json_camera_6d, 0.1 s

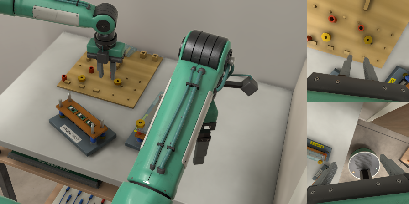R 79 70 836, -5 73 68, 15 68 -72, 110. L -150 -89 1319, -5 73 68, 98 17 -12, 29. Base. Camera 917, 5 -73 -68
{"right": {"position": [0.079, 0.070, 0.836], "rotation": [0.987, -0.071, 0.145, 0.155, 0.676, -0.720], "gripper": 0.110}, "left": {"position": [-0.150, -0.089, 1.319], "rotation": [0.205, -0.656, 0.727, 0.977, 0.174, -0.119], "gripper": 0.029}, "base": [0.000, 0.000, 0.000]}

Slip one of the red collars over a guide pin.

{"right": {"position": [0.079, 0.070, 0.836], "rotation": [0.987, -0.071, 0.145, 0.155, 0.676, -0.720], "gripper": 0.110}, "left": {"position": [-0.142, -0.121, 1.363], "rotation": [0.033, -0.681, 0.731, 0.998, 0.058, 0.009], "gripper": 0.029}, "base": [0.000, 0.000, 0.000]}
